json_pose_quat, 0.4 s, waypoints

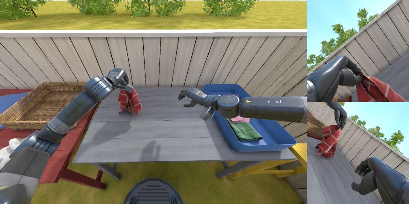R 502 -168 974, 41 27 -87, 70 51 49, 30, tips 15 24 124, 21 69 125, 4 69 125, -12 70 122, -28 72 110. L 577 153 1056, 56 -7 -82, -82 10 -57, 0, tips 14 -40 125, 22 -51 126, 8 -49 126, -12 -47 122, -28 -49 109. Base. Head 0 43. Camera 95 0 1384, 70 0 -71, 0 -100 0
{"right": {"position": [0.502, -0.168, 0.974], "rotation": [0.124, 0.439, 0.861, 0.223], "gripper": 0.030, "thumb": [0.015, 0.024, 0.124], "index": [0.021, 0.069, 0.125], "middle": [0.004, 0.069, 0.125], "ring": [-0.012, 0.070, 0.122], "little": [-0.028, 0.072, 0.110]}, "left": {"position": [0.577, 0.153, 1.056], "rotation": [0.196, -0.633, 0.715, -0.225], "gripper": 0.000, "thumb": [0.014, -0.040, 0.125], "index": [0.022, -0.051, 0.126], "middle": [0.008, -0.049, 0.126], "ring": [-0.012, -0.047, 0.122], "little": [-0.028, -0.049, 0.109]}, "base": [0.000, 0.000, 0.000], "head": [0.000, 0.750]}

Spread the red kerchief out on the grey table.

{"right": {"position": [0.505, -0.139, 0.963], "rotation": [0.173, 0.474, 0.823, 0.259], "index": [0.021, 0.068, 0.125], "ring": [-0.012, 0.069, 0.121], "little": [-0.028, 0.071, 0.110]}, "left": {"position": [0.592, 0.132, 1.064], "rotation": [0.212, -0.678, 0.672, -0.210], "thumb": [0.020, -0.076, 0.106], "index": [0.019, -0.029, 0.115], "middle": [0.005, -0.038, 0.120], "little": [-0.027, -0.050, 0.109]}, "base": [0.000, -0.001, 0.000]}
